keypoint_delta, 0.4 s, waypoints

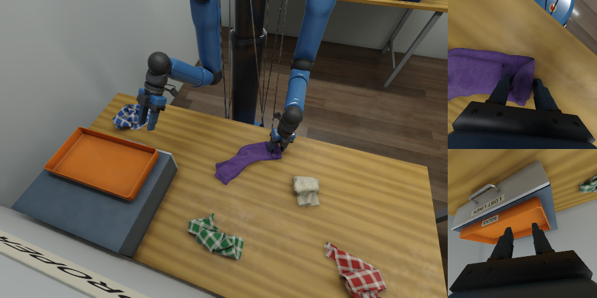R -313 628 518, -37 79 -50, 80 0 -60, 40. L 209 869 553, -12 99 -1, 99 12 9, 49. Base. Camera 885, -3 84 54, 100 4 0

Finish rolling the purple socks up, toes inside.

R500500499500501500500501500 L498503500493498500504499501 B500500500
